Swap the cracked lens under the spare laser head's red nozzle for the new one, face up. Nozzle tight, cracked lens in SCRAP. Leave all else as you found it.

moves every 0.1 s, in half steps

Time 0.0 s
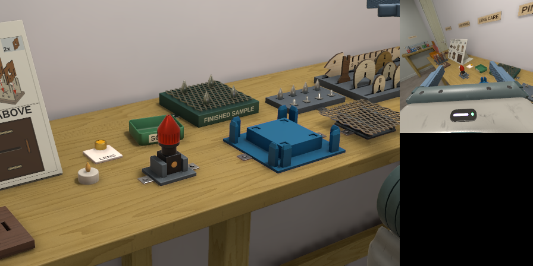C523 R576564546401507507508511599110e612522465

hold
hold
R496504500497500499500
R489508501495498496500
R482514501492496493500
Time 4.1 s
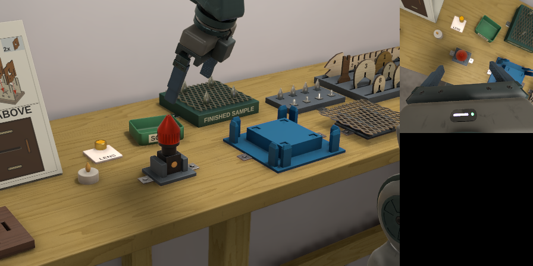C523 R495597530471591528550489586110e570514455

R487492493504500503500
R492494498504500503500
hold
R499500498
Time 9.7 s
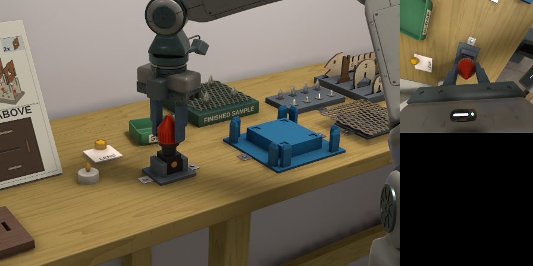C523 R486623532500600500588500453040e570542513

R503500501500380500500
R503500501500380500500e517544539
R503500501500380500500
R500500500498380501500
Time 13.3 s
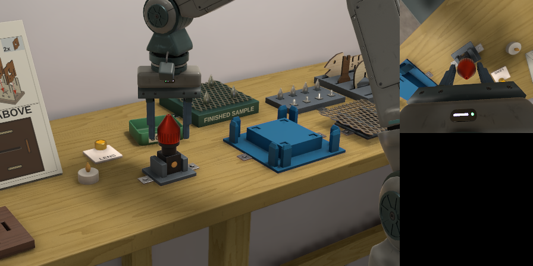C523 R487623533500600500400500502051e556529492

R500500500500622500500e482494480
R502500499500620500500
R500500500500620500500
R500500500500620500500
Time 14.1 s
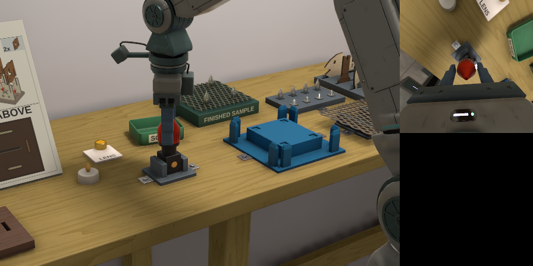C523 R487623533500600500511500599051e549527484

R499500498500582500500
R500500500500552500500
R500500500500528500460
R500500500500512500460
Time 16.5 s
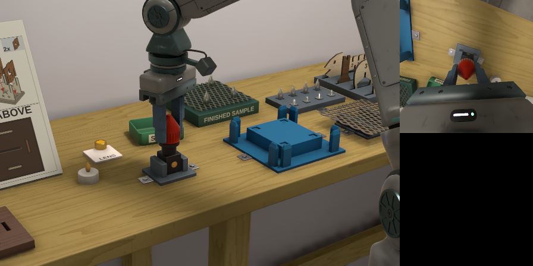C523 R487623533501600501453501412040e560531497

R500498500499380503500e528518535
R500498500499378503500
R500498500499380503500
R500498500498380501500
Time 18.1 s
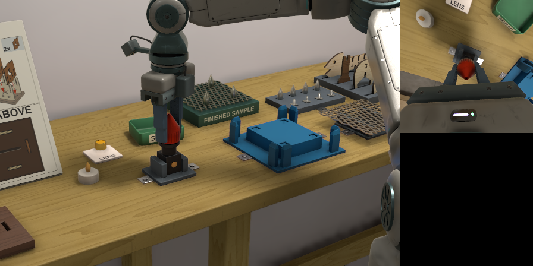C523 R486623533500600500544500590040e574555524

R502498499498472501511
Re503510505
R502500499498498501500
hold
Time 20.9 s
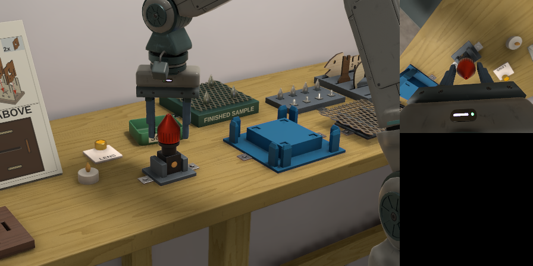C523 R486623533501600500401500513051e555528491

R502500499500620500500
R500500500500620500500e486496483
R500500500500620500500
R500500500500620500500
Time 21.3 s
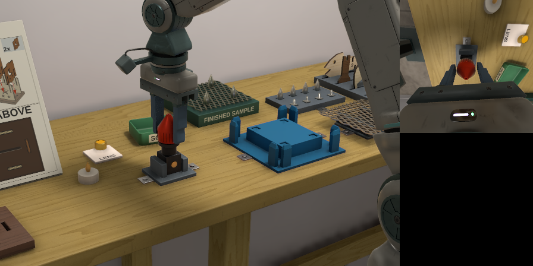C523 R487623533500600500443500582051e552527487

R500498500500620500500
R500500500500620500500
R500500500500618500500
R502500499500604500500
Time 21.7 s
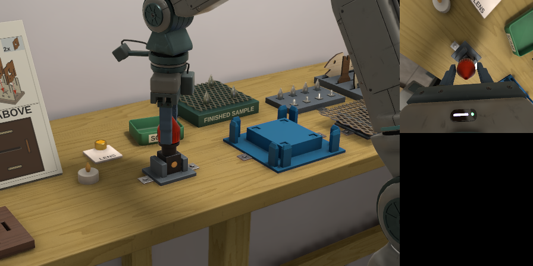C523 R487622533500600500521500598051e548526482

R500500500500584500500e494498494
R500500500500552500500
R500500500500526500460
R500500500500510500460
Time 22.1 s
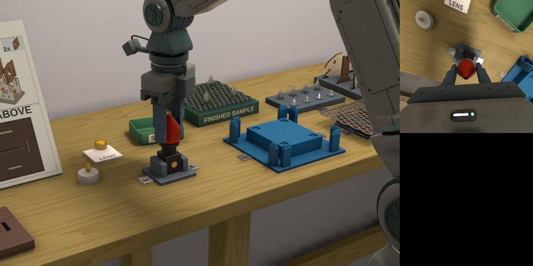C523 R487622532500600500551500586040e547526481

R500500500500504500460
R500500500500502500490
R500500500500500500490
R500500500500500500490
hold
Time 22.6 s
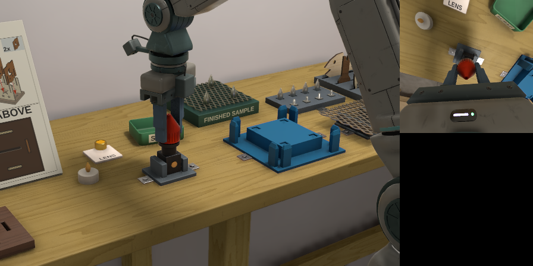C523 R487622532500600500553500585040e547526481

hold
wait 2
R500500500500468500500
R500500500500432500500
R500500500500402500500
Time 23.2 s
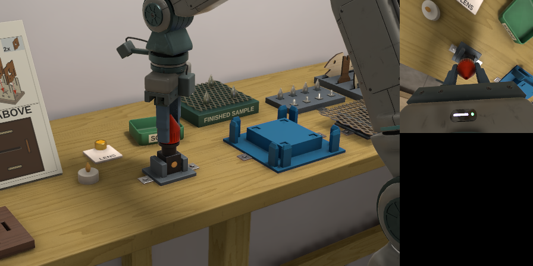C523 R487622532500600500525500597040e548526482

R500500500500388500500
R500500500500382500500
R500500500500380500500
R500500500500378500500e520506523
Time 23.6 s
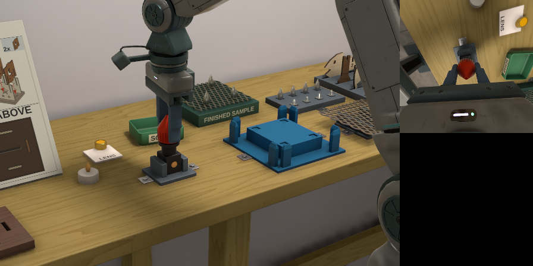C523 R487622533501600500447500585040e550527485

R500500500500378500500
R500500500500380500500
R500500500500380500500
R500500500501380502500
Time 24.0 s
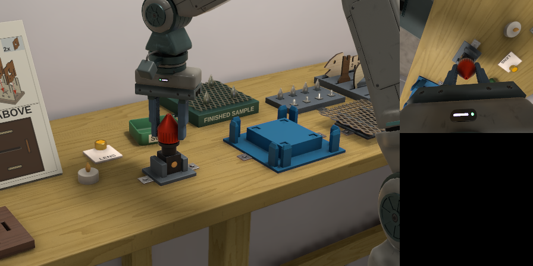C523 R487622533501600500402501517040e554528489

R500500500501378502500
R500500500501378502500e524510528
R500500500501380502500
R500500500501380502500
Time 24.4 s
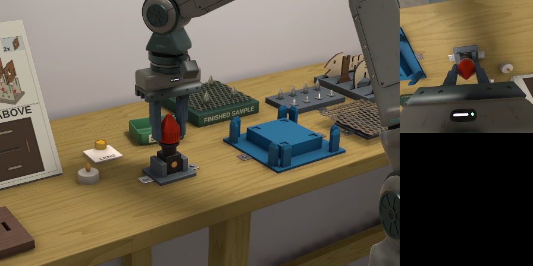C523 R487622533501600501421501439040e558530494

R500500500499380503500
R500500500498378501500
R500500500499378503500e526518536
R500498500499380503500
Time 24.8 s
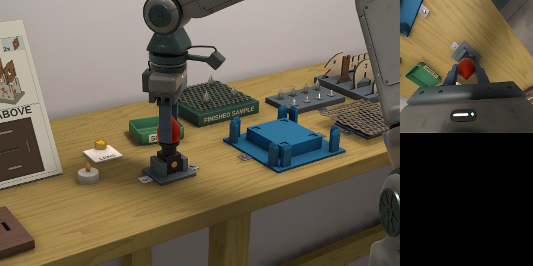C523 R487622533500600501493501400040e562532500

R500498500498380501500
R500498500498380501500e526528538
R500498500498380501500
R500498500498380501500
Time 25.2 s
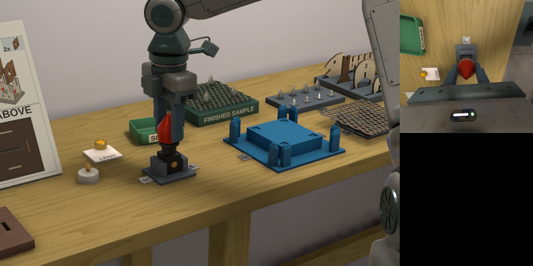C523 R486622533500600501569500428040e567537507

R502498499498378501500e523534542
R502498499498378501500
R502498499500380500500
R502498499500380500500e518542541
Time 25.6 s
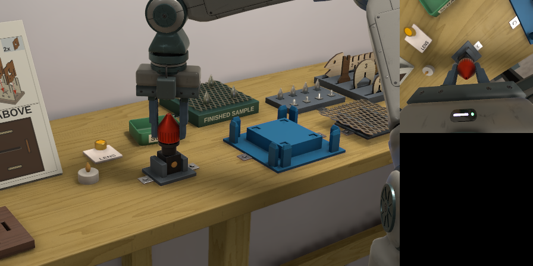C523 R486622533500600500600500503040e571544515

R502498499498380501500
R502498499498378501500
R502498499500382500500
R502498499500396500500
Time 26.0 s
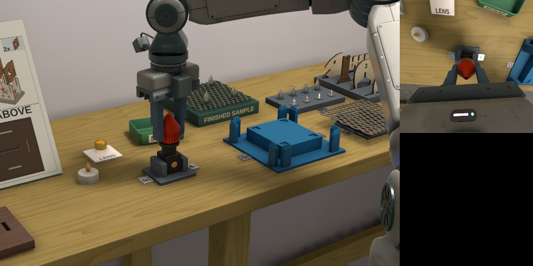C523 R486622533500600500566500575040e573552522

R502498499498418501500e508534523
R502498499498448501500
R502500499498472501511
hold
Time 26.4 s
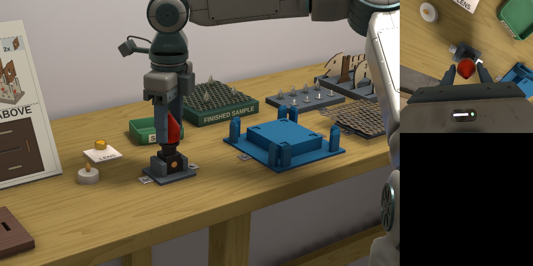C523 R487622533500600500537500593051e574557525

R500500500500502500500
R500500500500532500500
R500500500500564500500
R500500500500594500500e495468478
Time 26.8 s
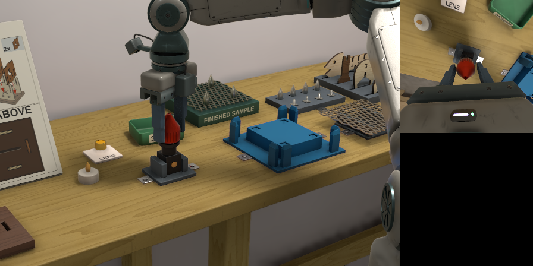C523 R487622533500600500562500578051e574555524

R499500498500612500500
R499498498500620500500
R500498500500620500500
R500498500500620500500e485462465
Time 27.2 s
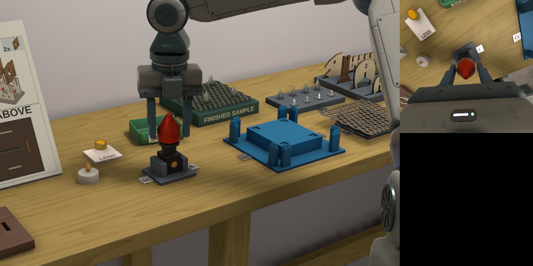C523 R487622533500600500600500508051e572546517

R500500500500620500500
R500500500499620498500
R500500500499620498500
R498500501500622500500e480470463
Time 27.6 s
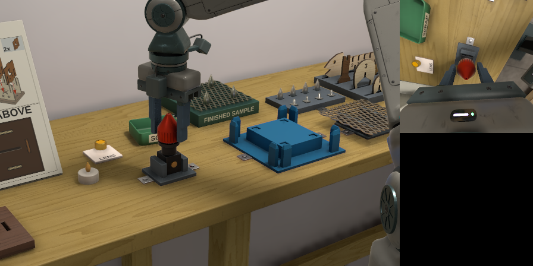C523 R487622533500600500573500432051e568539510

R500498500500622500500
R500498500500620500500
R500498500500620500500
R500500500500620500500e478480469
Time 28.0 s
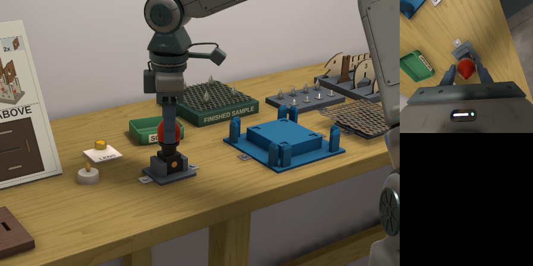C523 R487622533500600501498501400051e564533502

R500500500499620498500
R500500500499620498500
R500500500500620500500
R502500499500622500500
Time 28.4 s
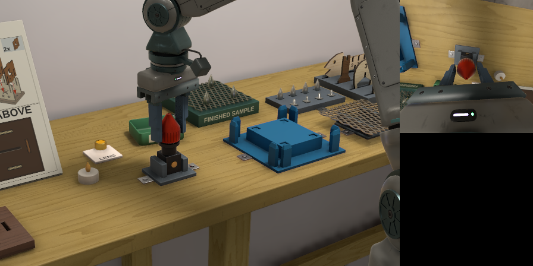C523 R487622533500600500425500434051e559530496

R500500500500622500500e483490477
R500500500500620500500
R500500500500620500500
R500500500500620500500
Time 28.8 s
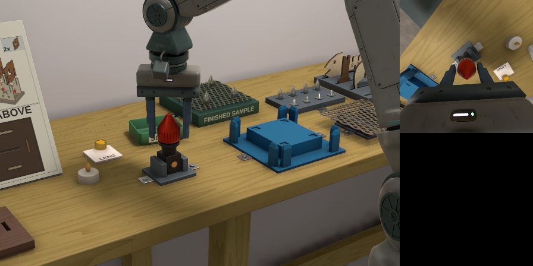C523 R487622532500600500401500512051e555528491

R500498500500620500500
R500498500500620500500
R500500500500622500500e487496484
R500500500500622500500
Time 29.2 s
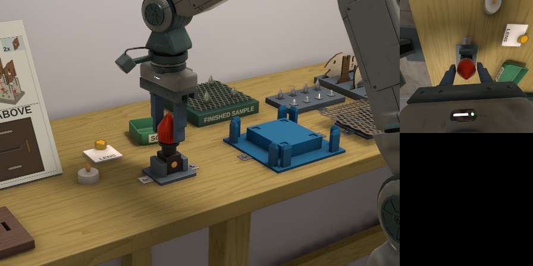C523 R486622532501600500443500582051e552527486

R501500502500620500500
R500500500500620500500
R499500498500618500500
R500500500500604500500
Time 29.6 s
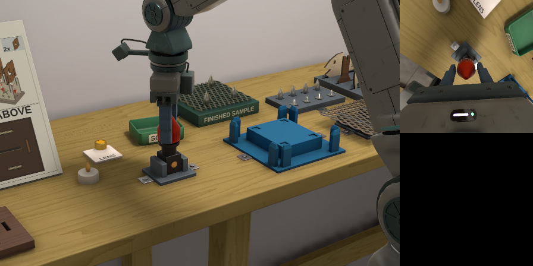C523 R487622533500600500521500598051e548526483

R500500500500582500500
R500500500500552500500
R500500500500526500460
R502500499500510500460
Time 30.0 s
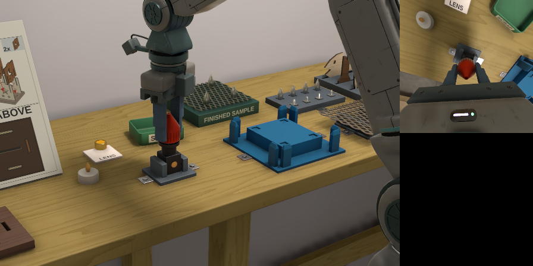C523 R487622533500600500551500586041e547526481

R500500500500504500460
hold
hold
R500500500500466500500
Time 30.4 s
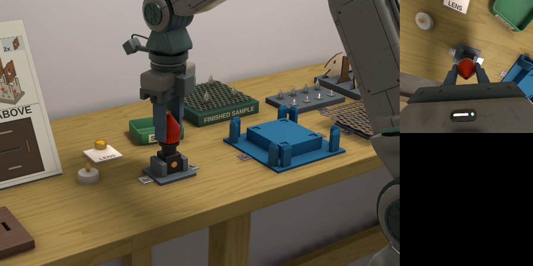C523 R487622533500600500552500586041e547526481

R500500500500430500500e513502516
R500500500500402500500
R500500500500388500500
R500500500500380500500
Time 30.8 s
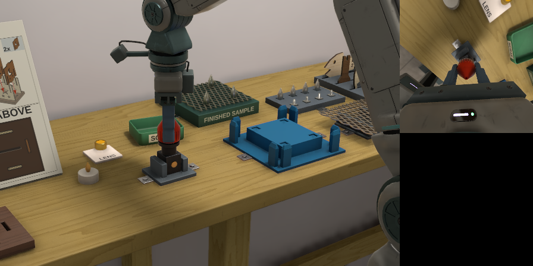C523 R487622532500600500485500599041e549526484

R500500500500380500500
R501500502500380500500
R501500502500380500500e521504523
R501500502500378500500
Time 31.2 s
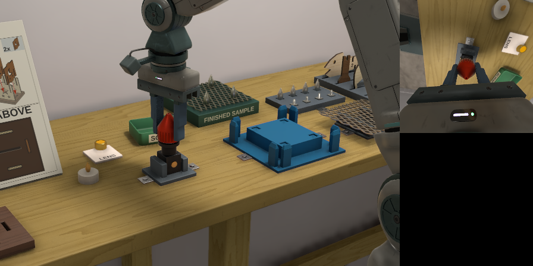C523 R487622532501600500417501555041e552527487

R501500502500378500500
R501500502501380502500
R500500500501380502500
R500500500500380500500e522510527
